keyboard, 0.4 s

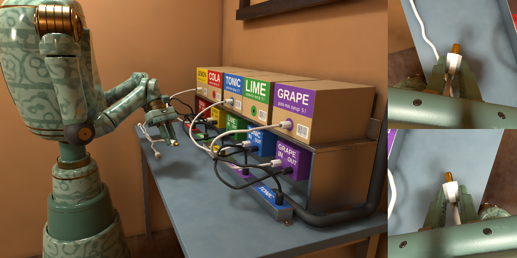R -83 318 920, 38 85 -36, -68 0 -73, 20. L -227 317 1362, 10 85 52, 98 0 -19, 20. Base. Camera 1253, 0 28 96, 100 1 0

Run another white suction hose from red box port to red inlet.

R> r30 w77 i7 q9 l2 x20 L> d13 r14 w34 k3 e9 l3 x20
